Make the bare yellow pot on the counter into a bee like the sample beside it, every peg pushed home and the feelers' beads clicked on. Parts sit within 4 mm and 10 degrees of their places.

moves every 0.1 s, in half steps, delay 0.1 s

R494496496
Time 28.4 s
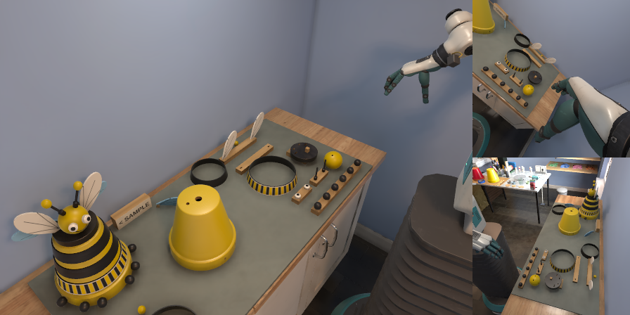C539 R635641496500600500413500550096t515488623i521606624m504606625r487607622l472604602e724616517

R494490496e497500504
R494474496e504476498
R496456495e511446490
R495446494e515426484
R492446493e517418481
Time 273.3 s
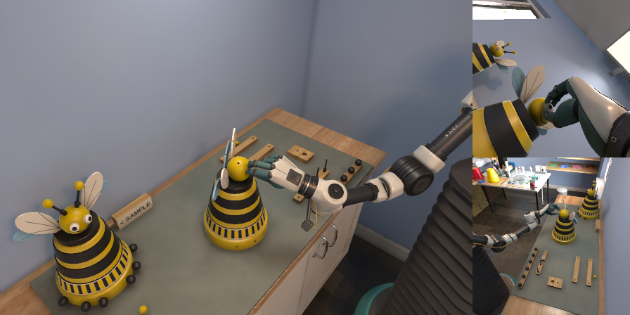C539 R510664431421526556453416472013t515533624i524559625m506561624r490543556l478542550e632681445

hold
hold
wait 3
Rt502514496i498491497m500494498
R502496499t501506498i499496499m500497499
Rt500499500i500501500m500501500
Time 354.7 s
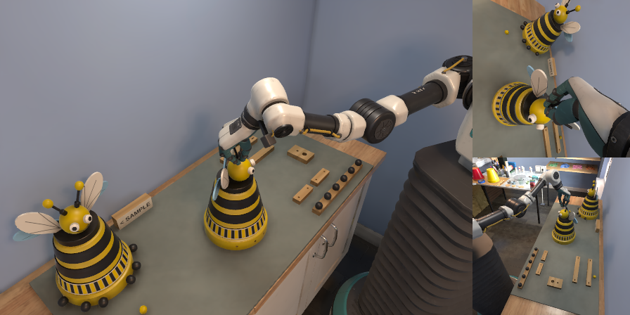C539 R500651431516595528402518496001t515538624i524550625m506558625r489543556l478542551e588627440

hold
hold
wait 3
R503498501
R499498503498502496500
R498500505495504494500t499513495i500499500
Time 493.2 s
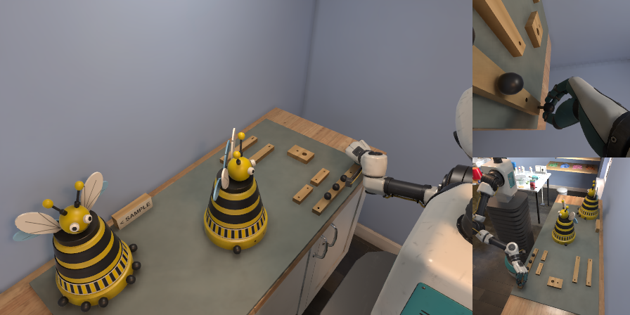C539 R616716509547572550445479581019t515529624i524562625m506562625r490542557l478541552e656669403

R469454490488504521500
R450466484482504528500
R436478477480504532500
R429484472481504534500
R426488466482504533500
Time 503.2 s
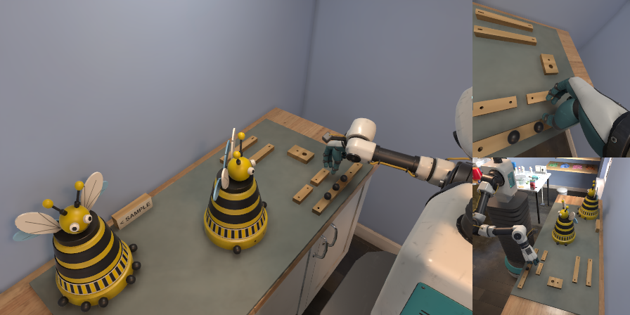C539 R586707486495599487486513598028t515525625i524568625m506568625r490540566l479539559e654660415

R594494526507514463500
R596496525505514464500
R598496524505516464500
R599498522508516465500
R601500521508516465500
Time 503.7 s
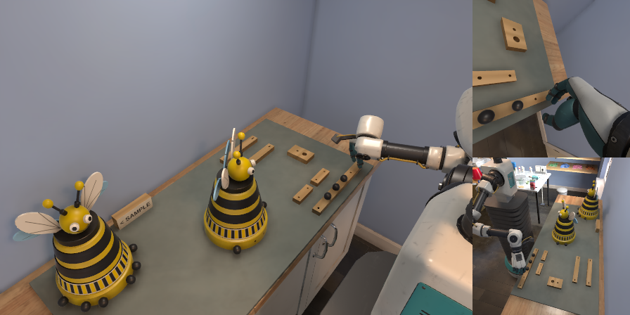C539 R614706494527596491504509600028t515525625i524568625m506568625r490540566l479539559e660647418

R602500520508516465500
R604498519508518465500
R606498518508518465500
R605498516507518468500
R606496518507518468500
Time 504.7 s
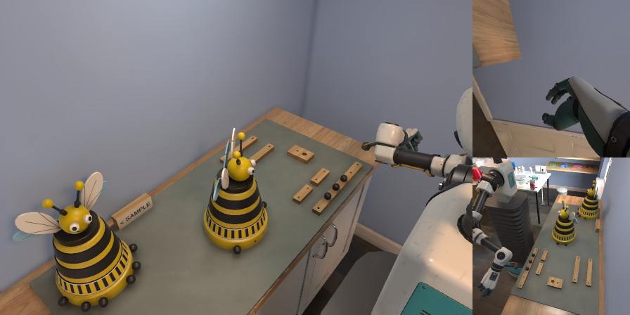C539 R666705504569571486533487594028t515525625i524568625m506568625r490540566l479539559e658655415

R522494505503504492500
hold
hold
hold
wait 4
B499503502
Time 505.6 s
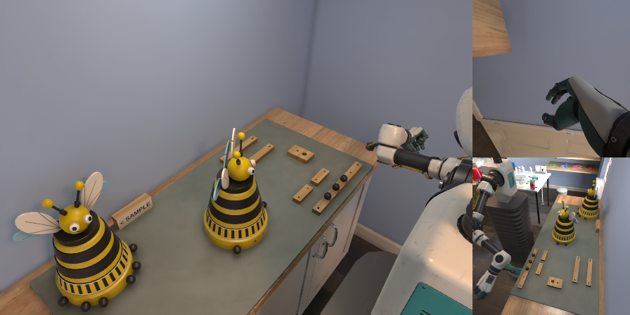C539 R670705505571569485534485593028t515525625i524568625m506568625r490540566l479539559e656657415

B497510510
B494521520
R494488492 B490532530
B486541538
B484547544
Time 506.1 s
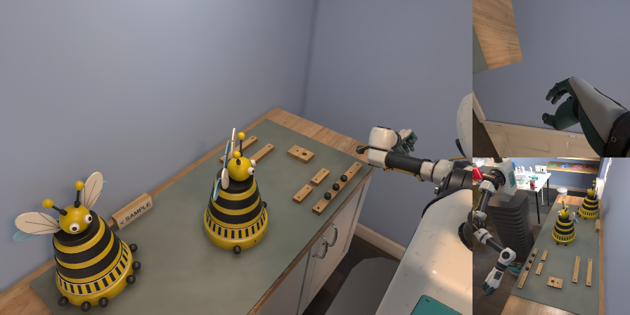C539 R652705501572569490527485595028t515525625i524568625m506568625r490540566l479539559e644656408

B483552548
R505498497 B483553550
B482553550
B483549547
B485544541
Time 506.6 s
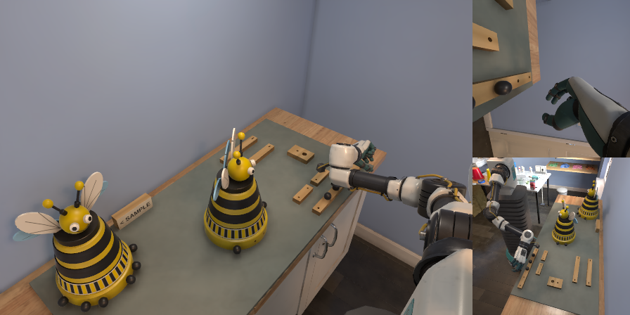C539 R609704482572569504510485598028t515525625i524568625m506568625r490540566l479539559e617657390

B488536534
B492527525
B495516515
hold
R497500504
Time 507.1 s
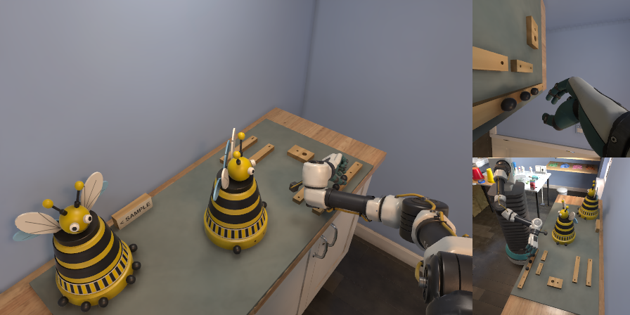C539 R588704469572569511500484599028t515525625i524568625m506568625r490540566l479539559e606657380

hold
hold
hold
hold
hold
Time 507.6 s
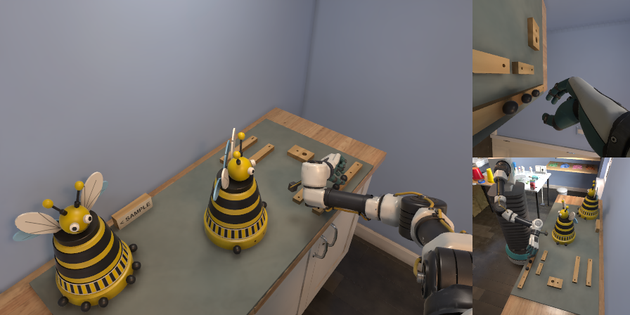C539 R588705470572569511500485599028t515525625i524568625m506568625r490540566l479539559e607657381

hold
hold
hold
hold
hold
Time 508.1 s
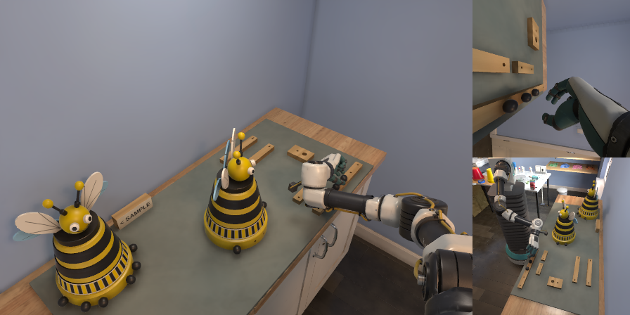C539 R588705470572569511500485599028t515525625i524568625m506568625r490540566l479539559e606657381

hold
hold
R487504502502496504500t500497500i500503500m500504500
R476514505503494505500
R464522508505492506500
R460526508507490506500
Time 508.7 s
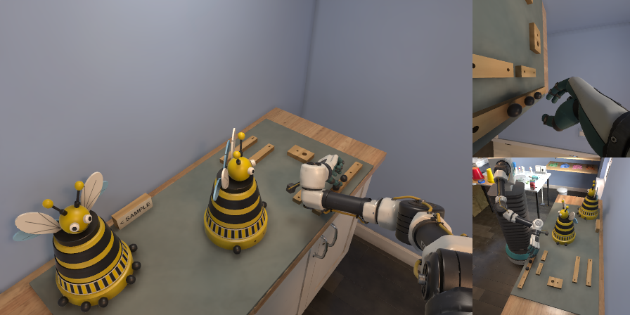C539 R585707471570571513498483599033t514523625i524571625m506571625r490540566l479539559e605659380

R468524502508490503500
R481520498505492502500
R494510496
hold
hold
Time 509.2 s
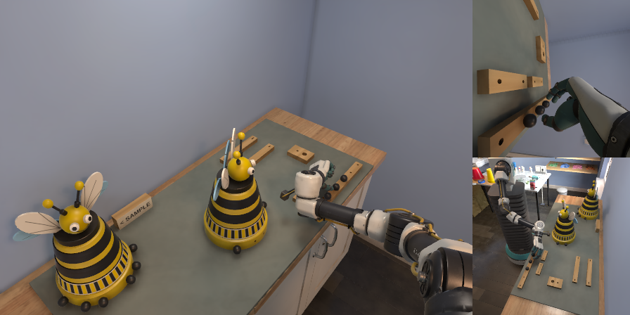C539 R579713472567572520492479598034t514522625i524571626m506572625r490540566l479539559e599666376

hold
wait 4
R512508503
R524520509
R528526509
R525524506
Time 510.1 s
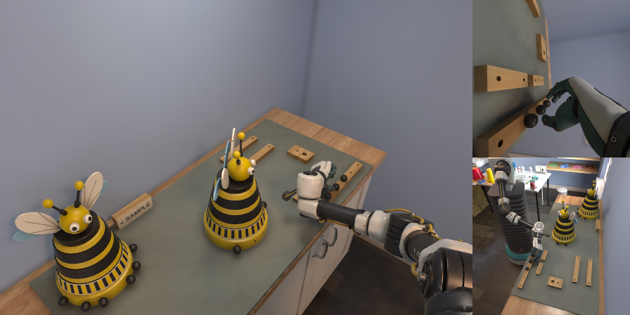C539 R582715473567571520492479598034t514522625i524571626m506572625r490540566l479539559e599667376

R521522503
R519518502
R512508501
hold
hold
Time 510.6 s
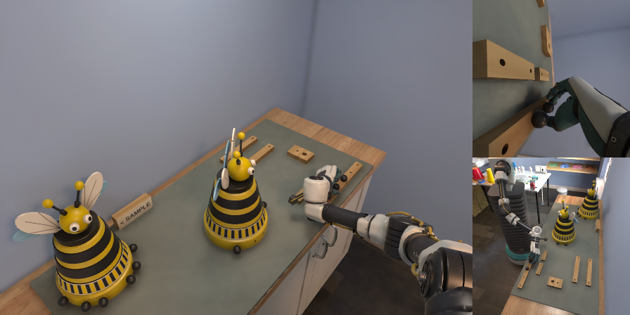C539 R587721475567572520492479598034t514522625i524571626m506572625r490540566l479539559e599668375

Rt501507500i500494500m500495500
hold
Ri500494500m500495500
R500496496t500505500i500494500m500495500
Rt500500499i500494500m500495500
Rt500499500i499499500m500495500
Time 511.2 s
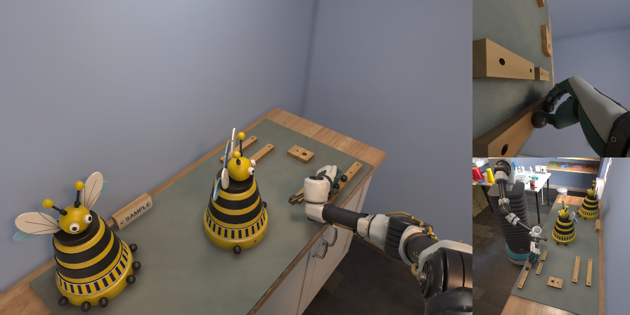C539 R587721475567572520492479598021t515529625i524564626m506565626r490540566l479539559e599668375

Rt500505499i499497499m500499499
Rt501511498i499496499m500499499r500500499l500500499
Rt501512497i499495498m500498498r500500497l501500497
hold
Ri499494498m500496498r500500497
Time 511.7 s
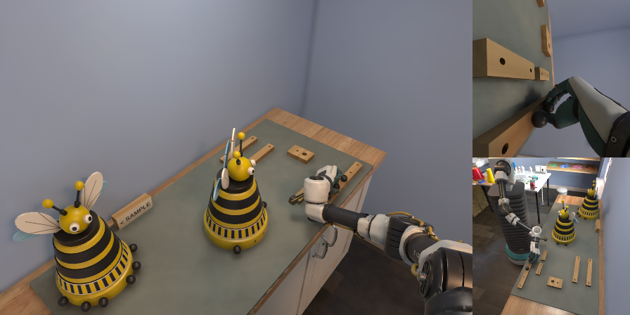C539 R587721475567572520492479598019t515530624i524563626m506564625r490540564l479539558e599668375

Rr500500497l500500498
Rl500500498
Rt501510498m500496499r500500497l500500498
Rr500500497l500501498
Rl500501498
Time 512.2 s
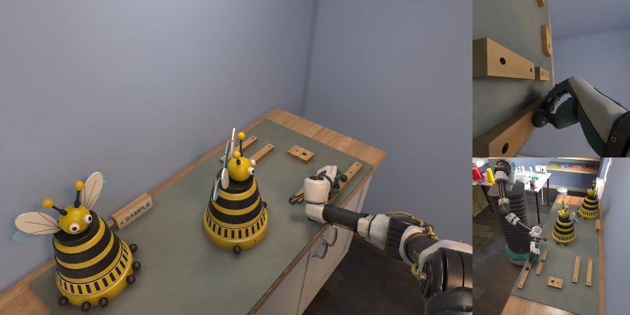C539 R587721475567572520492479598019t515530624i524563626m506564625r490540560l479539554e599668375

Rt501511497i499493498m500495498r500501498l500501498
R499492498l500501498
R499474498
R499454498503500501500r499501499
R494438492503502507500
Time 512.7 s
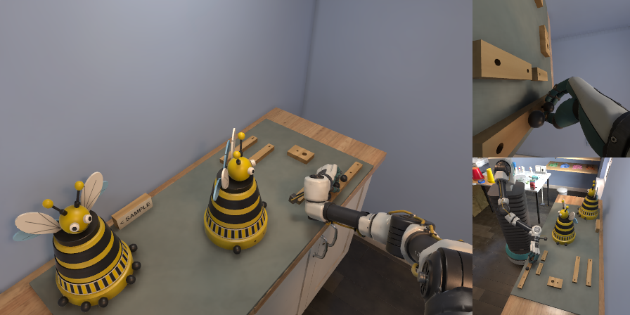C539 R587718475567572521492479598019t515530624i524563625m506564625r491541557l478541552e600667376

R483434484507504514500
R460442468509506524500t502511497r500501499l500501499
R441458451513506532500
R432474441515506535500
R434486441513508536500
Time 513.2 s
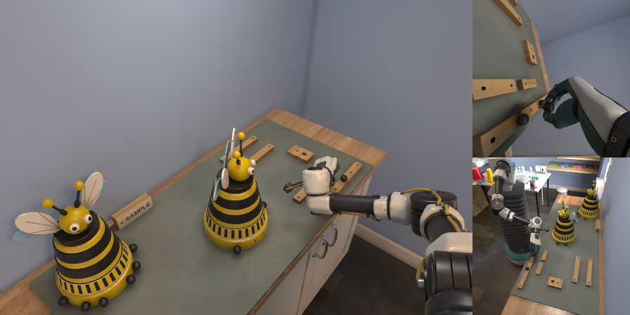C539 R576706467551582526502469595019t515530624i524563625m506564625r490542556l478542551e613650382

R439492442511510537500
R444492443511510537500
R450496442511510537500
R455498444511512537500
R459500446508514536500
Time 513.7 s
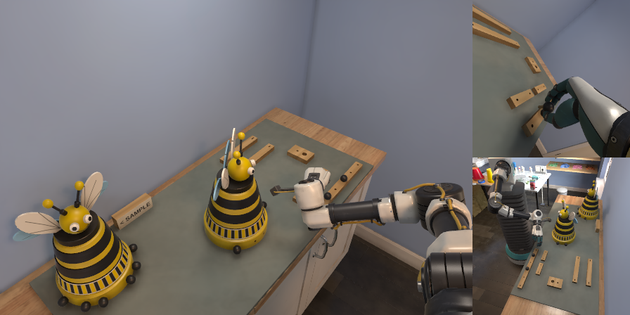C539 R561705453525591532521462590019t515530624i524563625m506564625r490542556l478542551e615649381

R462502447506514537500
R464506448506514537500
R466510447506514537500
R467512449504516536500
R469512448503516534500
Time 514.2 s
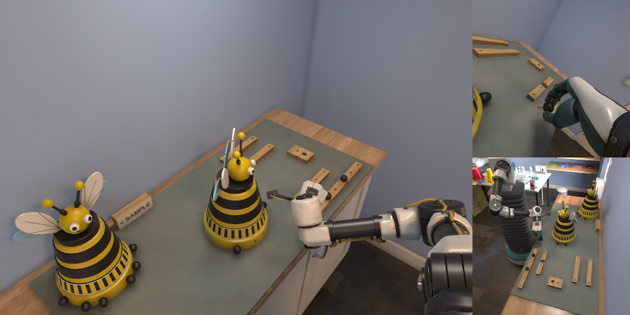C539 R552707441502593536542467585019t515530624i524563625m506564625r490542556l478542551e616656377

R469514448503518534500
R470516450501518535500
R468516451501518535500
R468518451501520535500
R465520450498520534500
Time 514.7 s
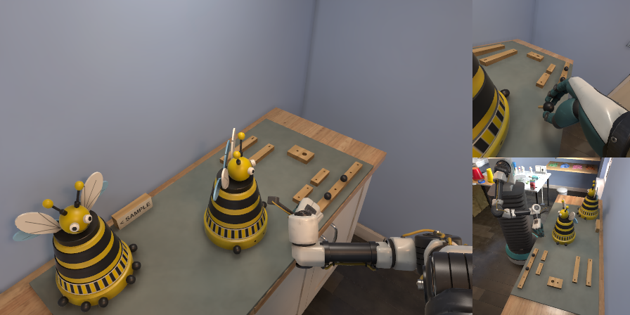C539 R544712429479590539563482576019t515530624i524563625m506564625r490542556l478542551e614671366

R466520452498520532500
R464520453496522533500
R462522452496522533500
R460522453495522531500
R460520453495524531500
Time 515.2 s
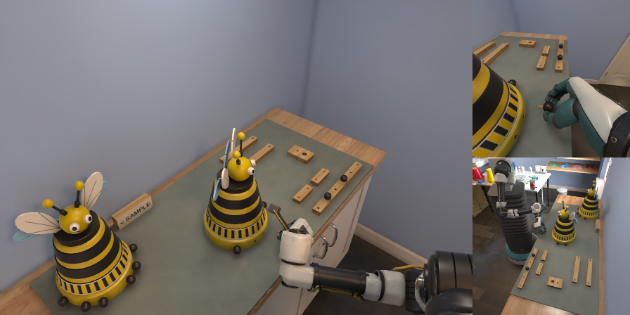C539 R533718416460581543579507560019t515530624i524563625m506564625r490542556l478542551e604688348

R458518454495526531500
R458518458494524529500
R455516471495522527500
R457512485496520524500
R465508497498516519500
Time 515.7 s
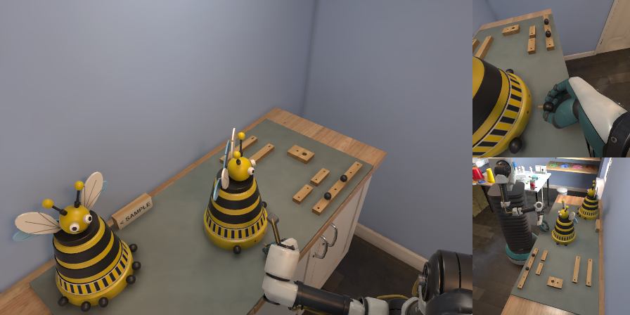C539 R522722408451572549586530542019t515530624i524563625m506564625r490542556l478542551e592695336

R477504502497510512500
R488500503499506507500
hold
R499496498500500500500
hold
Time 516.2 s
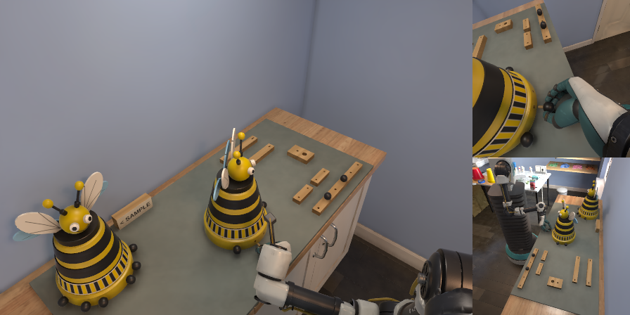C539 R519723409449569551586535537019t515530624i524563625m506564625r490542556l478542551e589695336

hold
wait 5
R497498504
R494498507503500501500
R494498510
R494496507
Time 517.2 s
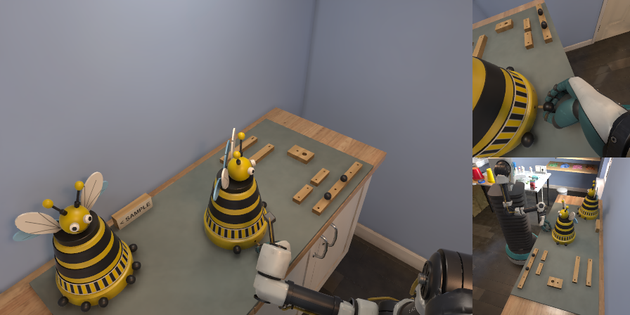C539 R518723410449569552586535538019t515530624i524563625m506564625r490542556l478542551e588695337

R495496504
hold
R497498499
R496498502
hold
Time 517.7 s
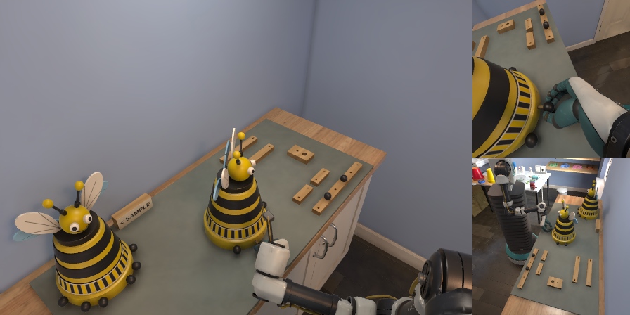C539 R517723411449569552586535538019t515530624i524563625m506564625r490542556l478542551e587695338

R496498502
hold
R496496502
R495496504
R494498505
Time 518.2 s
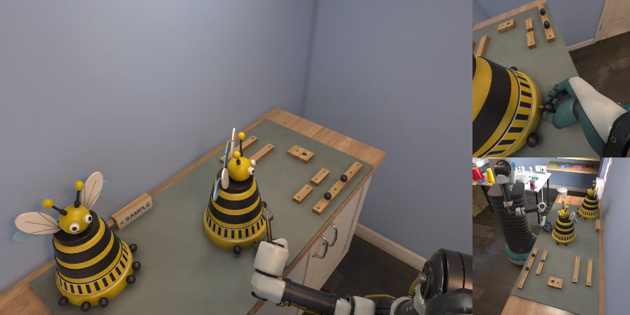C539 R517723412449569552586535538019t515530624i524563625m506564625r490542556l478542551e587695338

R494498505
R494498507m500496499r500501500
R493498508
R493498508
R494498505
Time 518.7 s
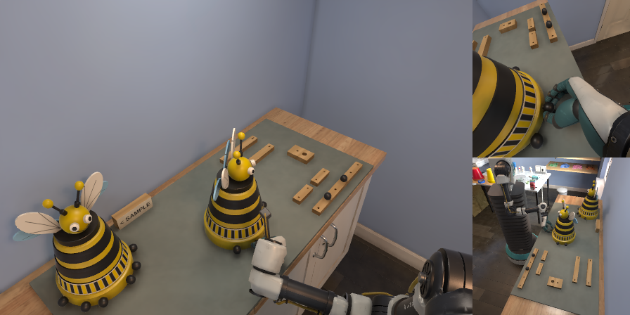C539 R515723414449569552586535538019t515530624i524563625m506564625r490543556l478542551e585695340

R499498498
hold
hold
hold
hold
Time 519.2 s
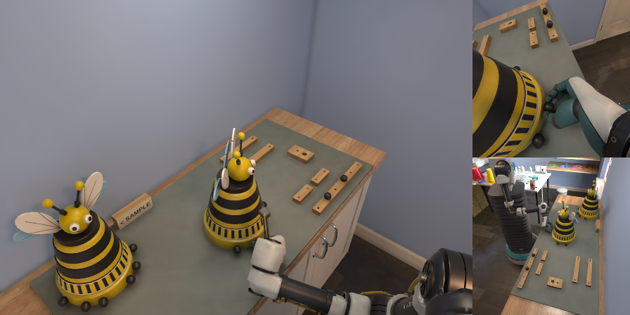C539 R515723414449569552586535538019t515530624i524563625m506564625r490543556l478542551e585695339

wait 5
Rt502510498i499495499m500497499
Rt501504499i499498499m500499499
Rt500499500i500501500m500501500
Rt500497500i500503500m500503500
Rt500496500i500504500m500504500
hold
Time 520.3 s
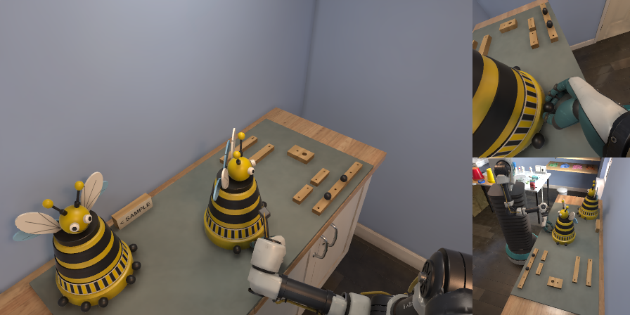C539 R515723414449569552586535538024t515527625i524566625m506566625r490543556l478542551e585695339

hold
R499496498
hold
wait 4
R506486490
R517474481
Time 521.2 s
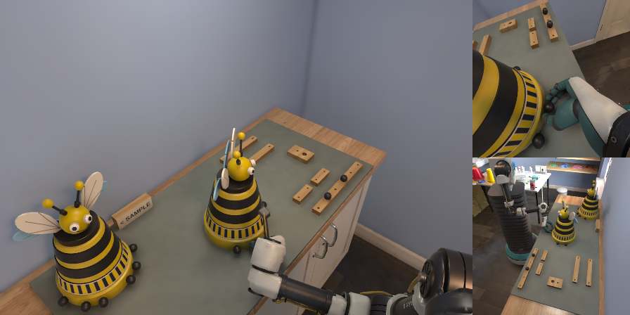C539 R515723414449569552586535538028t515525625i524567625m506568625r490543556l478542551e585695340

R522468476i500501500r500498503l500498503
R521470479r500497504l500499503
R513478485r500499505l501498506
Rt500501500r500499503l501499503
Rr500500502l501498504
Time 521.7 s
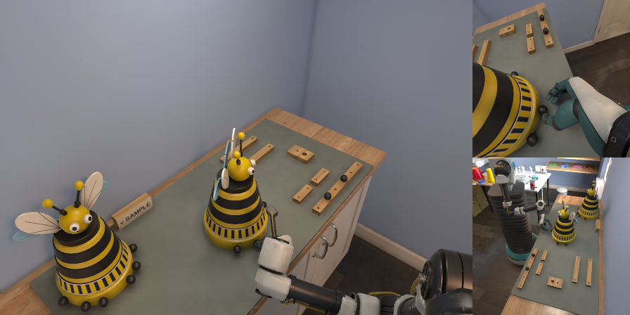C539 R520717410449569552586535538029t515525625i524568625m506568625r490541561l478540555e590694339

Rr500500502
R499498498r500500502l500499502
Rr500500502l500500502
Rr500500502
Rr500500502
Rr500500502
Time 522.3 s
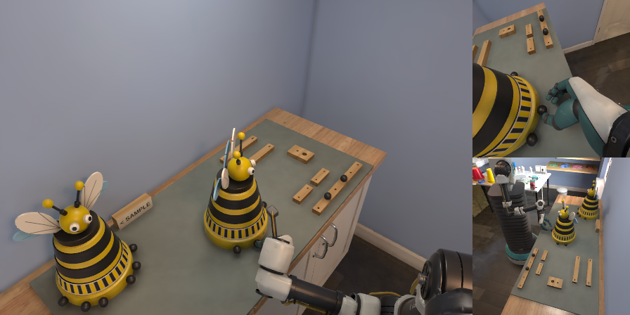C539 R520717410449569552586535538028t515526625i524568625m506568625r490540565l479539559e590694339

R500496500t500497500i499503500m500503500
R508494507500494496500
R519488517501490488500
R529480524501484479500i500501500
R535472528501478473500
R535470528499476470500
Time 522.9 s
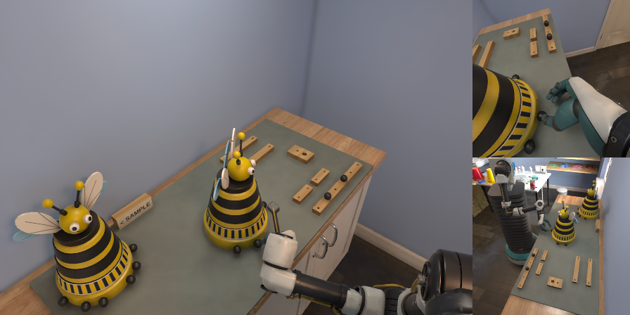C539 R523715413451572549585529544033t515523625i523571625m506571625r490540566l479539559e594692344

R534472524498476468500
R530474521498476468500
R528476518498476468500
R527476516498476468500
R527478516498476468500
